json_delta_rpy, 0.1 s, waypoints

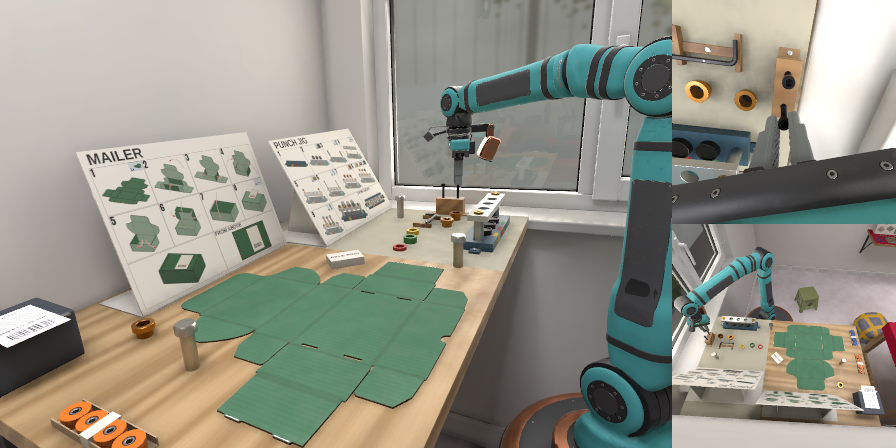R 476 -352 104, 0 1 -100, 30 -95 -1, 12. Camera 228 881 331, 46 -85 -27, -89 -46 -7

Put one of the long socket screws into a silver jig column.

{"arm": {"position": {"x": -0.4, "y": 0.1, "z": 52.6}, "rotation": {"roll": -0.1, "pitch": 0.0, "yaw": 0.2}, "grip": 0.00}}
